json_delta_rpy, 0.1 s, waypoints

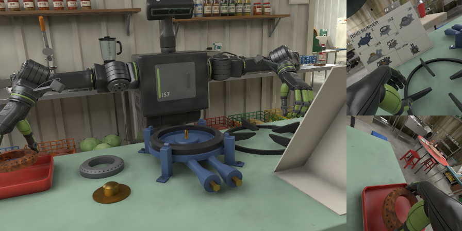R 426 -539 63, 2 -2 -100, 71 -70 3, 96, tips 14 -15 122, 21 109 122, 4 110 124, -12 107 121, -28 103 103. L 429 272 76, 15 -21 -97, -99 0 -15, 32, tips 15 -23 124, 21 -71 125, 4 -70 125, -12 -71 121, -27 -73 110. Base. Camera 1195 -368 325, -92 29 -25, 31 95 -5

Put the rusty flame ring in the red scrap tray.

{"right": {"position": {"x": 0.1, "y": 0.4, "z": 1.9}, "rotation": {"roll": -0.2, "pitch": 0.3, "yaw": 0.4}, "grip": 0.98, "thumb": {"thumb_x": -0.7, "thumb_y": 32.0, "thumb_z": 4.6}, "index": {"index_x": -3.0, "index_y": -22.0, "index_z": 4.0}, "middle": {"middle_x": 1.0, "middle_y": -10.0, "middle_z": 1.0}, "ring": {"ring_x": 1.0, "ring_y": -3.6, "ring_z": 1.0}}, "left": {"position": {"x": -0.1, "y": -0.2, "z": 0.1}, "rotation": {"roll": -0.3, "pitch": -0.1, "yaw": 0.3}, "grip": 0.34, "thumb": {"thumb_x": 0.0, "thumb_y": -0.1, "thumb_z": -0.1}, "index": {"index_x": 0.0, "index_y": 0.3, "index_z": 0.1}, "middle": {"middle_x": -0.6, "middle_y": -0.7, "middle_z": 0.1}, "ring": {"ring_x": 0.0, "ring_y": -0.8, "ring_z": 0.0}, "little": {"little_x": 0.1, "little_y": -0.2, "little_z": 0.0}}, "base": {"forward": -0.1, "left": 0.2, "turn_left": 0.0}}
